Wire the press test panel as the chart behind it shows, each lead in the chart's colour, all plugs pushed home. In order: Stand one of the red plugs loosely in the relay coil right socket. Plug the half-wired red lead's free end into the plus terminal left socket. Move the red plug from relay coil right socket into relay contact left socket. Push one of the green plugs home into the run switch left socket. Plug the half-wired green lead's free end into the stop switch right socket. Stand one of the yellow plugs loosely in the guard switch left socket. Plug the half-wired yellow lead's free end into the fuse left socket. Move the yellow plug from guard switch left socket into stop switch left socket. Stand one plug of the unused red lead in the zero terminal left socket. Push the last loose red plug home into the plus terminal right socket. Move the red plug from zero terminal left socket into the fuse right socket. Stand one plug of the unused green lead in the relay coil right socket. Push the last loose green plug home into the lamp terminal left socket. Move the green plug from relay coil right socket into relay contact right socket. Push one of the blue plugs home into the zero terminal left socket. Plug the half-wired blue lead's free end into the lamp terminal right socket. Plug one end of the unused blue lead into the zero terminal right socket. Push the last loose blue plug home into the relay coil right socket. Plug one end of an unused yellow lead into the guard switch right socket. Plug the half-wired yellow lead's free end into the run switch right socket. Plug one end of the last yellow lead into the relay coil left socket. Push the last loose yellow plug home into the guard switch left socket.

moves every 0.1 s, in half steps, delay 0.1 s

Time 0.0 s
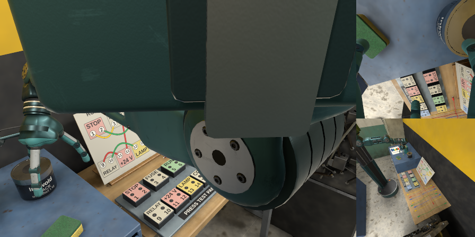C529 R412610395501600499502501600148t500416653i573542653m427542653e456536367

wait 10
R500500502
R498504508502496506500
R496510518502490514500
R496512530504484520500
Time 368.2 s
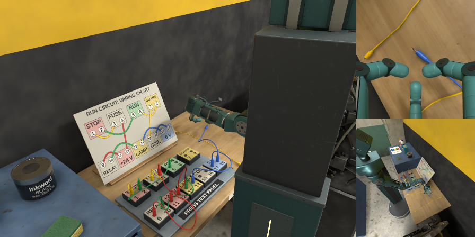C529 R524671561516587547471550418023t500480636i517510636m483510636e558628475

R515534522
R517546526500504500500
R517552524
R510546513
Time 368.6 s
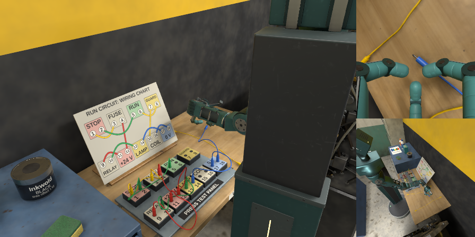C529 R527679566518587547470550419023t500480636i517510636m483510636e557626479

R505536504
R502522501
R500510500
R500504500
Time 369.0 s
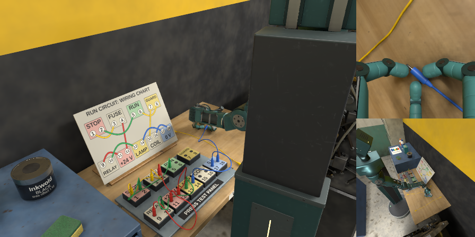C529 R528686567518587547470550419023t500480636i517510636m483510636e556624481

Ri500500501m499500500
hold
Rt500503500i498499501m502499501
Rt500505500i496498500m504498500
Rt500505500i496498500m504498500
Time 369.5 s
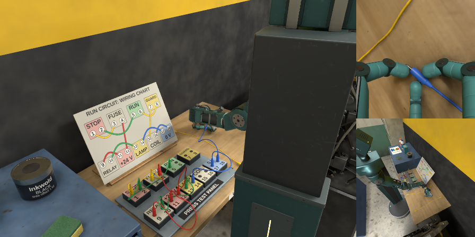C529 R528686567517587547470550419019t500482636i516509637m484509637e556624481

Rt500504500i496497500m504497500
Rt500500499i499499499m501499499
Rt500502499i496498498m504498498
Rt500504498i494497496m506497496
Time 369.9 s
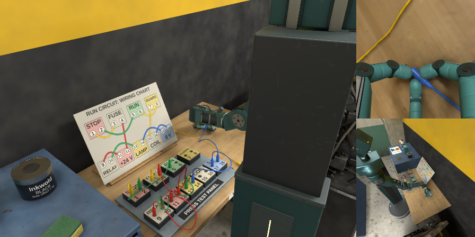C529 R528686567517587547470550419013t500485636i513507636m487507636e556624481

Rt500504498i494496496m506496496
R500500500
R500494500i493496495m507496495
R500488500
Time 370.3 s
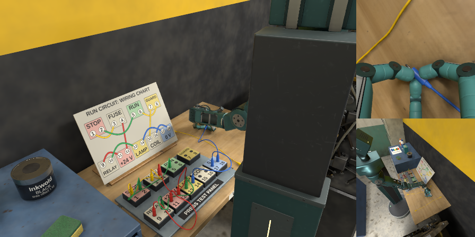C529 R528686567518587547470550419010t500489634i513507636m488507636e556624480

R500478500t500499501
R500470500
R500464500m507497495
R500466500i493497495m507497495
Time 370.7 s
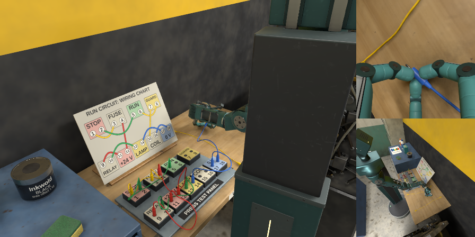C529 R528680567517587547469550419010t500488634i513507636m488507636e558626479

R500478500i493497495m507497495
Ri493497495m507497495
Ri493497495m507497495
Ri492497495m507497495
Ri492497495m507497495
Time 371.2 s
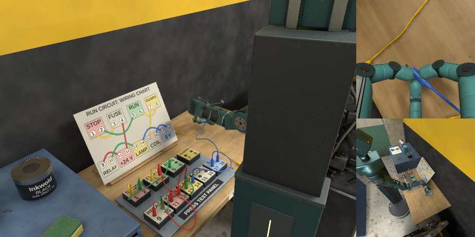C529 R528677567518587547470550419011t500488634i513507636m488507636e558626479

R500492500i492497495m508497495e500492500
R500476500i492497495m508497495e500478500
R500462500i492497495m508497495e500464500
R501452498i492497495m508497495e501460498
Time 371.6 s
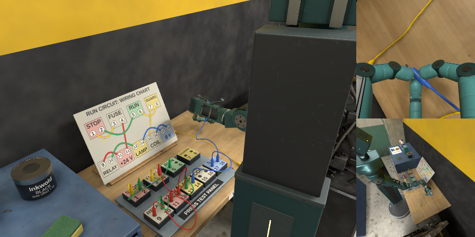C529 R528672567517587547470550419011t500488634i512507636m488507636e558622479

R501450498i492497495m508498495e501460498
R500454500i492497495m508498495e500460500
R500458500t500499501i492498494m508498494e500460500
R500458500i492498494m508498494e500460500
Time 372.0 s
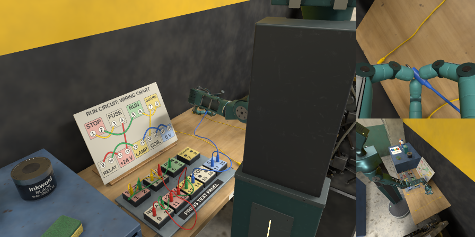C529 R528663567517587547469550419011t500488634i512507636m488507636e558615478

R500460500i492498494m508498494e500460500
R500464500i493498495m507498495e500460500
R500464500i493498496m507498496e500460500
R500468500i492498495m508498495e499458502
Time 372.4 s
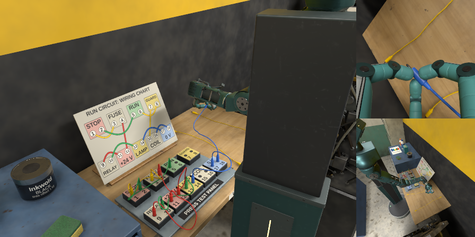C529 R528653567517587547470550419011t500488635i512507635m488507635e558604478

R500480500i492498495m508498495e499466502
Ri492498495m508498495
Ri492498495m508498495
Ri492498495m508498495
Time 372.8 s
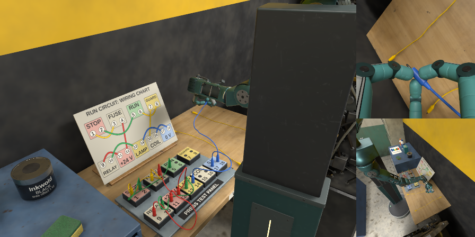C529 R528651567518587547470550419011t500487635i512507635m488507635e558600479

Ri492498495m508498495
Ri492498495m508498495
R508498486t500502500i489497493m511497493
R524494463497496500500t500502499i489497492m511497492
R538490439494492501500i489497492m511497492
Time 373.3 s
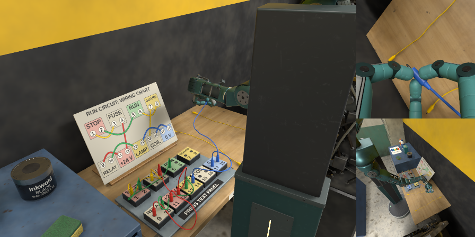C529 R529651565517587546470550419010t500488635i512507635m488507635e561603475

R551488420493492502500i489497492m511497492
R556486409492492504500t500501500i489497492m511497492
R558486408492490504500i488497492m511497492
R559486409489482501500i488497492m511497493
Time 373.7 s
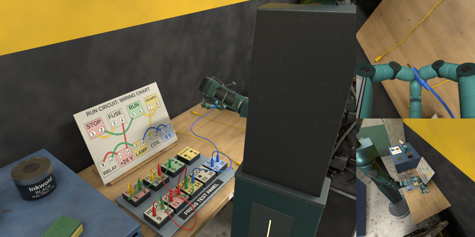C529 R541648547512590543474544414009t500489634i512507635m488507635e577612458

R558488411483474502500t500500501i488497492m511497493
R558486411480470502500i488497492m511497493
R556484409480468502500i488497492m511497493
R542484408482464501500i488497492m511497493
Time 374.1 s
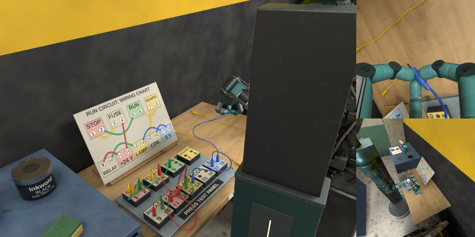C529 R553646526503594533492533406009t500489634i512507635m488507635e594614441

R518484407483460499500i488497492m511497493
R493484413486456499500i488497491m511497492
R470486422487452497500i488497491m511497492
R452488429490450497500i488497492m511497493
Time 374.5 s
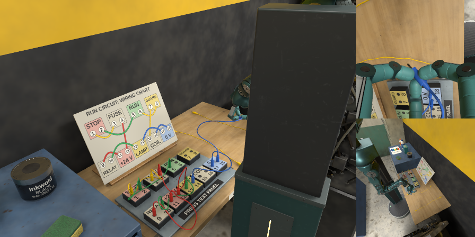C529 R556642506495598521522522405010t500488634i512507635m488507635e604613431

R443490430490450497500i488497492m511497493
R442494426490450497500i488497492m511497493
R437498419492452497500i488497492m511497493
R436506413494456498500i488497491m511497492
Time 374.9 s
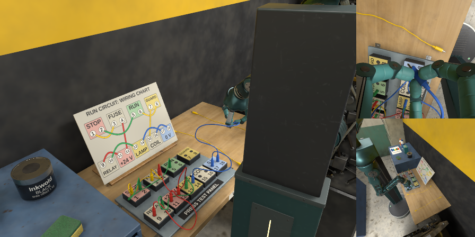C529 R546640492492599513553516417010t500488634i512507635m488507635e607612432

R442516408494462498500i488497492m511497492
R454530407494468495500i488497492m511498492
R464540407494474495500i488497492m511498492
R472540416494482495500t500500501i488497492m511498492
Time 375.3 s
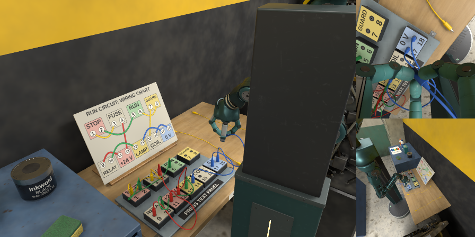C529 R533645469493599507577510438010t500488634i512507635m488507635e611612440

R479536430494486495500i488497492m512498492
R486524453497490498500i488497492m512498492
R493510479i488497492m512498492
Ri488497492m512498492
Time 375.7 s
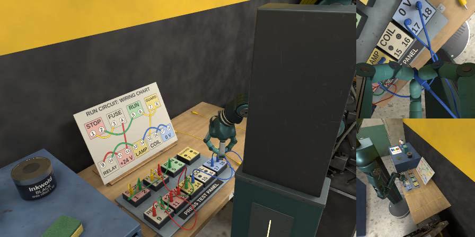C529 R530651456495600504583506445010t500488635i512507635m488507635e611612444

R500500500497500500500i488497492m512498492
Ri488497492m512498492
Ri488497492m512498492
Ri488497492m512498492
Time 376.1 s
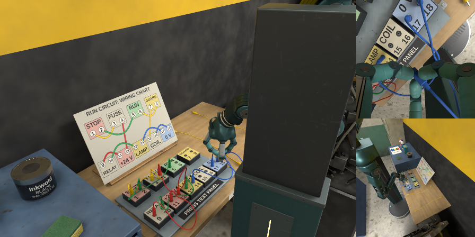C529 R530651456495600503583506445010t500488635i512507635m488507635e611612444

Ri488497492m512498492
Ri488497492m512498492
Ri488497492m512498492
Ri488498492m512498492
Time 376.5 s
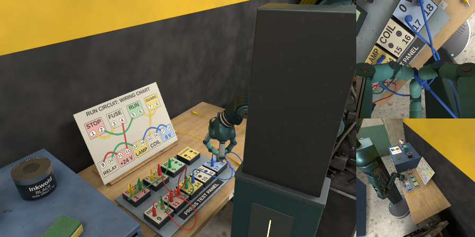C529 R530651456495600503583506445010t500488635i512507635m488507635e611612444

Ri488497492m512498492
Ri488497492m512498492
Ri488498492m512498492
Ri488498492m512498492
R498512499i488498492m512498492
R495530496498498499500i488498492m512498492
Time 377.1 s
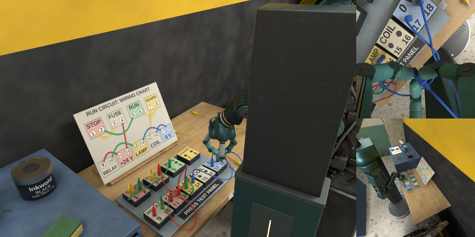C529 R529652456495600503583506445010t500488635i512507635m488507635e611612444

R495542493i488498492m512498492
R493546492500498497500i488498492m512498492
R494548495498496496500i488498492m512498492
R495548496i488498492m512498492
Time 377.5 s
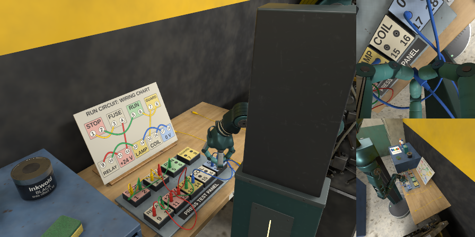C529 R528662455498600502585503447010t500488635i512507635m488507635e610613444

R497548498497498498500i488498492m512498492
R498548499i488498492m512498492
R499546502498498499500t500506496i490494494m510494494
R499542502498498499500
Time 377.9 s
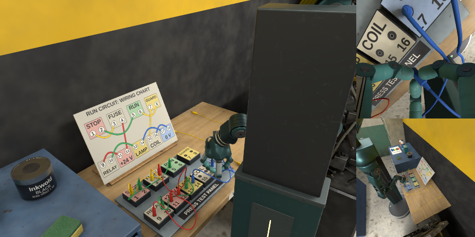C529 R528673454500600500585500448009t500489635i512507636m488507635e609613444

R495528503
R489512507t500503499i489494492
R487498507t500501501i490494493
R487488507t500500502i491495494m509495494
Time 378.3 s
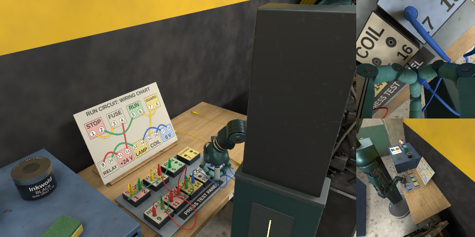C529 R526677455500600500586500448006t500493632i512507637m488507637e607613443

R487486510t500499502i492495495m507496495
R484488510t500498502i493496496m507496496
R481490511t500495503i499499499m501499499
R480494512
